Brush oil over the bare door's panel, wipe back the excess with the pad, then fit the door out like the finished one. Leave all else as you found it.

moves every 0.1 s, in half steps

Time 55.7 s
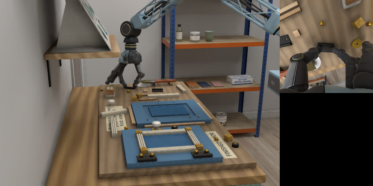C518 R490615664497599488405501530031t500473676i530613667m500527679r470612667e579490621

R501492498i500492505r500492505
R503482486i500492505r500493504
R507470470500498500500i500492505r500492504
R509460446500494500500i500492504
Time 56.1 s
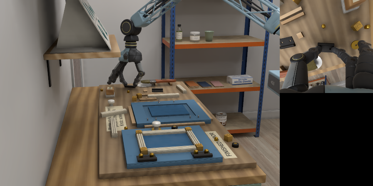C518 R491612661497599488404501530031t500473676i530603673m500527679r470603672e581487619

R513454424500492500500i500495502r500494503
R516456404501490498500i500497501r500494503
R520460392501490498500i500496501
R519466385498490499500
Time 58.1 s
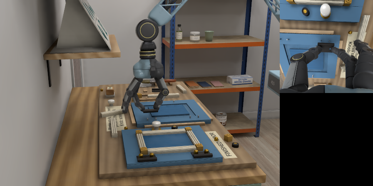C518 R511604544503599488400501491031t500473676i530594676m500527679r470595676e595459568

R505516470499498502500
R502510488499498502500
R501504498
hold
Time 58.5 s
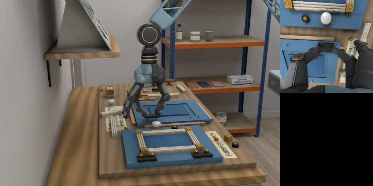C518 R512606540502599488401501489031t500473676i530594676m500527679r470595676e594460566

hold
hold
R502500501
R504502501
R504504501
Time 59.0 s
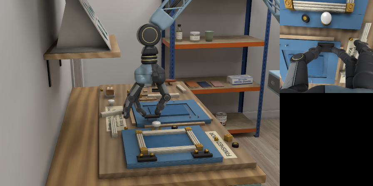C518 R512607540502599488401501489031t500473676i530594676m500527679r470595676e594460566

R502506501
R502510501
R502510501
R500510500
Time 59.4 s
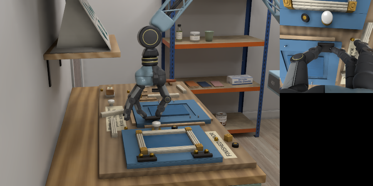C518 R512608540502599488401501489031t500473676i530594676m500527679r470595676e594461566

R500508500
R500506500
hold
hold
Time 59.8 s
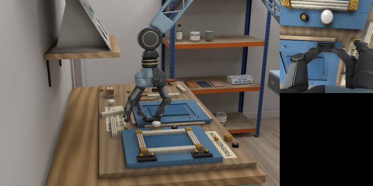C518 R512610540502599488401501489031t500474676i530594676m500527679r470595676e593461566

R500498500
Rt500517493i500505498m500473489r500504498
R500498500t500505497i500514493m500488495r500516491
Rt500493499i500522487m500503498r500524486
Rt500490500m500507499r500521486
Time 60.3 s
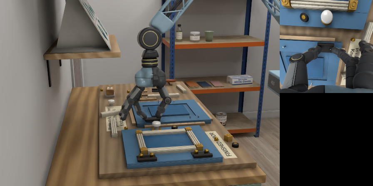C518 R512610540502599488401501489033t500471675i530610667m500527677r470613666e593461566

Rt500489500i500515490m500509500r500515488
Rt500494501i500509493m500506501r500509493
R500498500i500508494
R500492500
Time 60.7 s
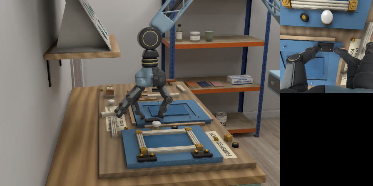C518 R512609540502599488401501489048t500463676i530624658m500535678r470625657e593461566

R499486502
R500484506
R501484515
R505482538503502499500
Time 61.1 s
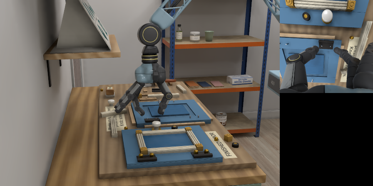C518 R512606542502599488401501489049t500463676i530625657m500535678r470625657e595460567

R507478562503504499500
R510476589502504501500
R510478610504504501500
R511482621504504500500
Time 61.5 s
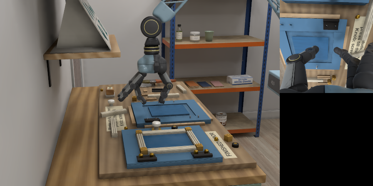C518 R515601563501600491400500493049t500463676i530625657m500535678r470625657e600456573

R510488623504504500500
R512494624504506500500
R514498624504506500500
R514502624504504500500
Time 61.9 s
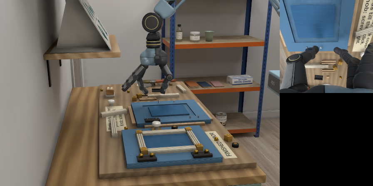C518 R518600590501600493400501496049t500463676i530625657m500535678r470625657e603454583

R512506624504504500500
R512508624506506502500
R512512624506506502500
R513516622504504500500
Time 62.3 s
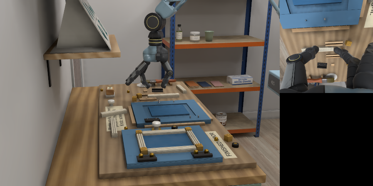C518 R521602617500600496400500500049t500463676i530625657m500535678r470625657e603456592

R511522621504504500500
R510526617506506502500
R512526607506506502500
R509526584
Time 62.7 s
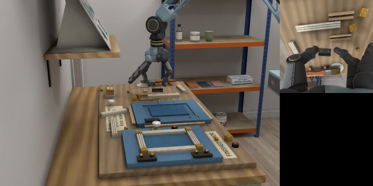C518 R523607642500600499400500504049t500463676i530625657m500535678r470625657e600460603

R506524560504502501500
R503514533
R502506511
R501504503
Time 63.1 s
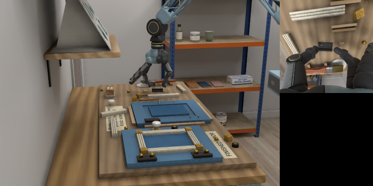C518 R524610648499600500400499505049t500463676i530625657m500535678r470625657e599463607

R500502500
hold
hold
R500504500t500502500m500498500
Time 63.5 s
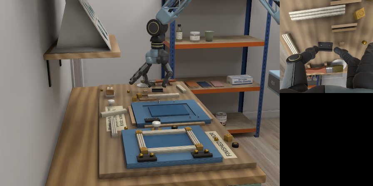C518 R524610648499600500400499505048t500463676i530625657m500535678r470625657e599463607

R499508502t500503499i500499501m500496499r500499501
R499514502t500508498i500497503m500489497r500496503
R499518502t500501500i500499500m500499500r500500499
R500518500i500501499r500501499
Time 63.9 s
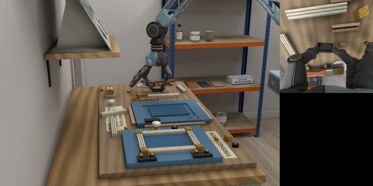C518 R523614648499600500400499505038t500468675i530622659m500529677r470622658e597464608

R500516500i500502498
R500510500
R500506500
hold
Rt500498500
hold
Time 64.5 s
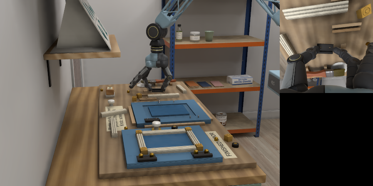C518 R523615648500600500400500505043t500466675i530624657m500532678r470625657e596465608

hold
Rt500503500m500497500
R503500499t500504500m500495500
hold
Rt500504500m500495500
Rt500504500m500495500
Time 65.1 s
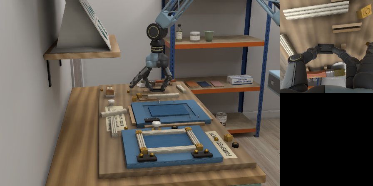C518 R524615648499600500400499505035t500469675i530624657m500528678r470625657e597465608

Rm500495500
R500502500t500504501m500495500
Rt500502500m500496499
Rt500509497i500495504m500485495r500495504
Rt500516494i500493506m500474489r500493506
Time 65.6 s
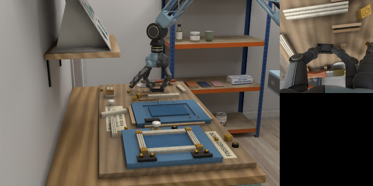C518 R524615648499600500400499505031t500471676i530624658m500525678r470624658e597465608

Rt500519493i500493506m500471487r500493506
Ri500492506r500492506
Ri500492506r500492506
Ri500492506r500492506
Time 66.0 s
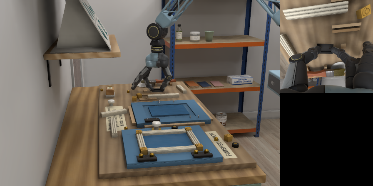C518 R523615648499600500400499505031t500471676i530614665m500525678r470614665e597465608

R500500500i500492505r500492505
R501496498i500492505r500492505
R504486489500490500500i500492505r500492505
R507474475500478500500i500492505r500492505
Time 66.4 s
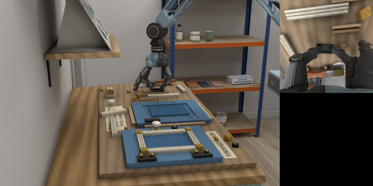C518 R524614647499600500400499502031t500471676i530605672m500525678r470605672e598464608

R513468458500462500500
R517466442500448500500
R523470427500434500500
R525472415500424500500
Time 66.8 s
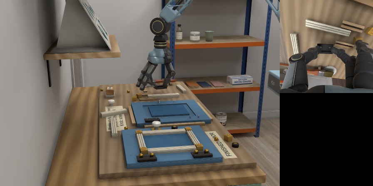C518 R527607635499600500407499464031t500471676i530599675m500525678r470599675e605458605

R526478412500420500500
R526480412501420498500
R528484412499420497500
R526486412498420499500
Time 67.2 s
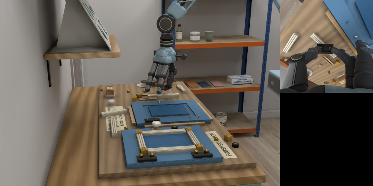C518 R533603616500600500444500417031t500471676i530599675m500525678r470599675e613452601

R526486412498422499500
R526488412498422499500
R526492412500420500500
R527494414500420500500
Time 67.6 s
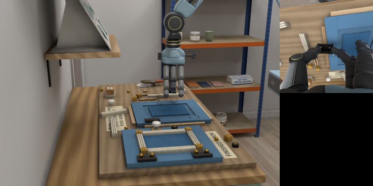C518 R539601596500600500502500400031t500471676i530599675m500525678r470599675e619448597

R526496412498422499500
R526498412498422499500
R528500412498420499500
R526500412498420499500
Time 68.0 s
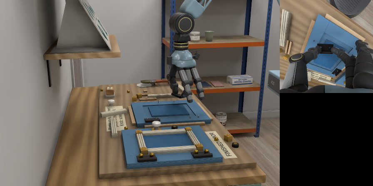C518 R545600577500600500559500419031t500471676i530599675m500525678r470599675e621446595

R526504413500422500500
R526506413500422500500
R528510412498422499500
R527512416498424499500
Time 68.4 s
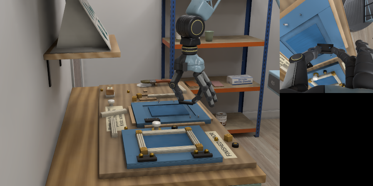C518 R550602558500600500594500467031t500471676i530599675m500525678r470599675e619447593

R523516427498434499500
R517518442498448499500
R512516462498466499500
R506512479500482500500
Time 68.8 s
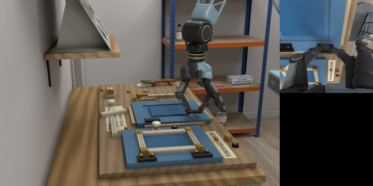C518 R554606545501600500600499507031t500471676i530599675m500525678r470599675e614450593

R503506491500492500500
R501504498
hold
hold
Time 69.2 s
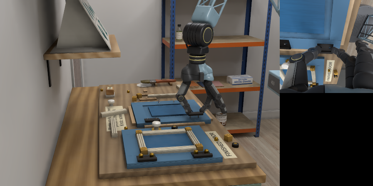C518 R555607544501600500599499511031t500471676i530599675m500525678r470599675e612450592

hold
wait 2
R502502501
R502506501
R502510501500502500500
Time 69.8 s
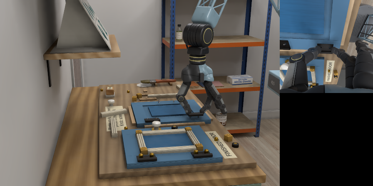C518 R555608544501600500599499510031t500471676i530599675m500525678r470599675e612450592

R500512500
R500510500
R500508500
R500506500
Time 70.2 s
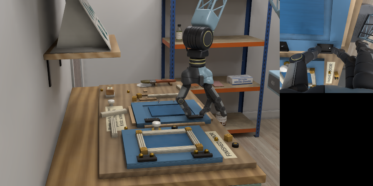C518 R555610544501600500600499510031t500471676i530599675m500525678r470599675e610451592

hold
hold
Ri500501499r500500499
Rt500514495i500505497m500477491r500505497
R502498501t500503498i500513492m500493496r500514491
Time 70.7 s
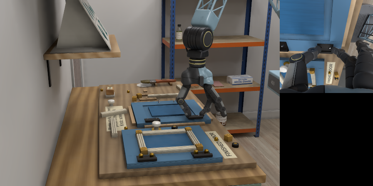C518 R555610544501600500600499510031t500471676i530601674m500525678r470601674e610452592

Rt500494500i500516490m500506500r500522485
Rt500492500i500516489m500510500r500520486
Rt500492501i500513490m500512501r500514490
Rt500495500i500510491m500506500
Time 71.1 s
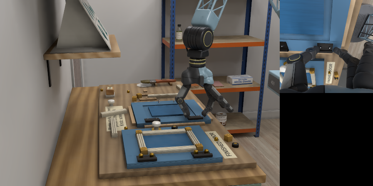C518 R555610544501600500600499510047t500464676i530620661m500534678r470624658e610451592

R500498500t500498500r500502498
R500492500
R499486502r500502498
R497486503r500503497
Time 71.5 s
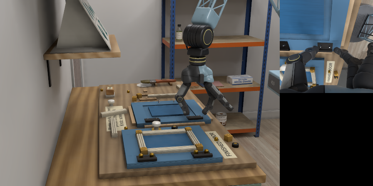C518 R555608544501600500600499510048t500463676i530624657m500535678r470622659e611451592

R492486510500502500500
R480484527500506500500
R466480545499510502500
R450480565500514500500
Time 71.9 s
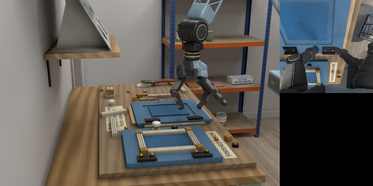C518 R549604551500600500600500504048t500463676i530624657m500535678r470622659e614450595

R441482580500518500500
R433486590500522500500
R429486593500522500500
R429490593502522501500
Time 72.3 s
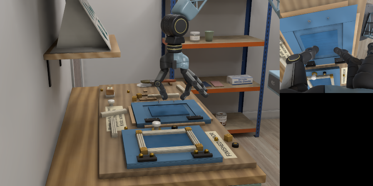C518 R535601571501600500599499488048t500463676i530624657m500535678r470622659e613453604

R429494593501522503500
R429494593501522503500
R429496595502522501500
R427498593502522501500
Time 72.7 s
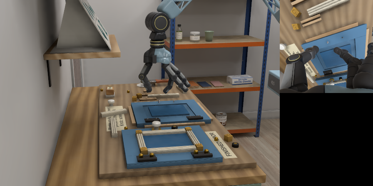C518 R519600592501600500596499472048t500463676i530624657m500535678r470622659e608458612

R429500593501520503500
R431502594501520503500
R429504593501522503500
R427506594501522503500
